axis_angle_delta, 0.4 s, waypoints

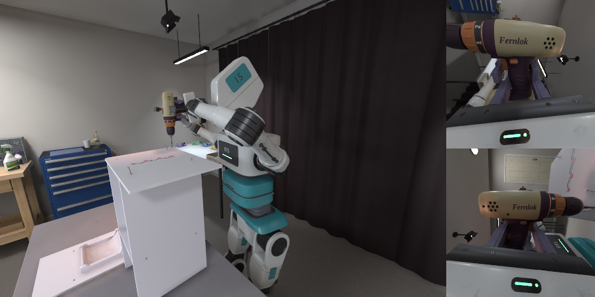R 319 -137 699, -7 100 0, -10 -1 -99, 60. L 287 -181 711, -7 -100 5, 18 3 98, 47. Base. Camera 537 785 703, -41 -88 -22, -90 43 -3

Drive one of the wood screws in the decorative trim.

right position: 0.1 0.1 -0.6; rotation: 0.04 1.00 0.07 0.8; gripper: 5.0
left position: 0.0 0.0 -0.1; rotation: 0.47 0.86 0.19 0.5; gripper: 3.7
base: 0.0 0.0 0.0
